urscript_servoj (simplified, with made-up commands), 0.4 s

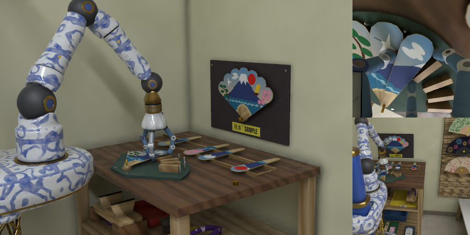R joints -25 33 -30 118 33 34 49, 475 8 35, 5 3 -100, 23 -97 -2, 75, tips 0 -39 146, 41 26 146, -41 25 147. Torso joints 524. Base. Camera -391 -1358 473, 56 80 -19, 82 -58 -3
servoj([-0.4402, 0.5816, -0.5285, 2.0553, 0.5707, 0.5992, 0.8486])
rq_move(121)
set_thumb([0.000, -0.039, 0.146])
set_index([0.041, 0.026, 0.146])
set_middle([-0.041, 0.025, 0.147])
set_torso([0.524])
set_base([0.000, 0.000, 0.0000])

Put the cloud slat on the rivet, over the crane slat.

servoj([-0.4421, 0.5832, -0.5287, 2.0557, 0.5704, 0.5963, 0.8500])
rq_move(103)
set_thumb([0.000, -0.046, 0.146])
set_index([0.048, 0.029, 0.146])
set_middle([-0.042, 0.025, 0.147])
set_base([0.000, 0.000, 0.0001])
